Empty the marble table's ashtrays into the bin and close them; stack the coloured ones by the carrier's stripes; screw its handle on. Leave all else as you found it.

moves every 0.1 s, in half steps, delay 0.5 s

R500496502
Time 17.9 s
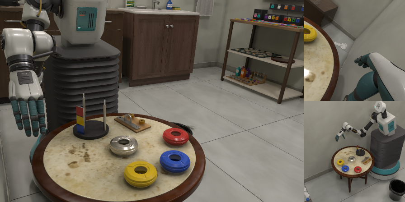C523 R420584412500600500550500413096t515488623i521606624m504606625r487607622l472604602e382584490

hold
Ri501500500r500489501l500498501
Ri502500500m501500500r500458494l502476507
Rm502500500r502436467l506446496
Rm502500500r503447447l507438468
Ri501500500r502475452l504461454
Rl501487464
Rl501500485
Rr500500498l501500497
R502486502l501500498
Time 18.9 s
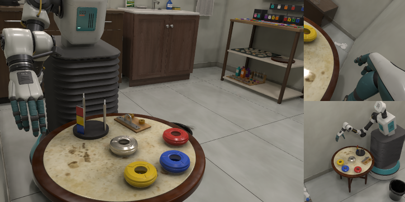C523 R420584411500600500550500413096t515488623i523605624m505606625r488565615l474579609e382584490

R502468502498500500500e502474500
R502452502l500500498e502452508
R500450504l500500498e500440514
R500474504e498456514
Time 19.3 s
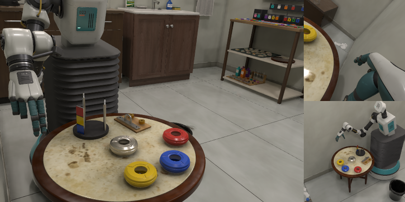C523 R420584411500600500550500413096t515488623i524605624m506606625r490540568l478539564e382584490

R500496502502500500500e498478510
hold
hold
hold
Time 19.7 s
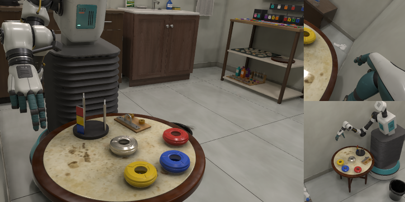C523 R420578411500600499550499413096t515488623i524605624m506606625r490540567l479539562e383579490

hold
hold
B500501502
B499503510
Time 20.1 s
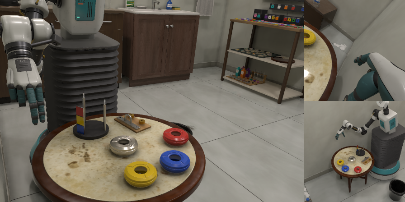C523 R419576412500600500550500413096t515488623i524605624m506606625r490540567l478539560e382573492

R502496502 B497507522
B495511536
B493515547
B492518557
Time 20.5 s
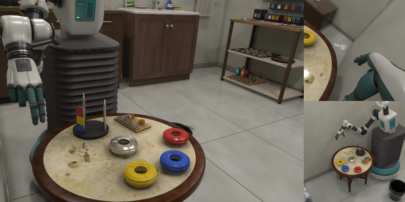C523 R420576411500600500550500413096t515488623i524605624m506606625r490540567l478539560e382573492

B490520564
B489522571
B489523576
B489524579
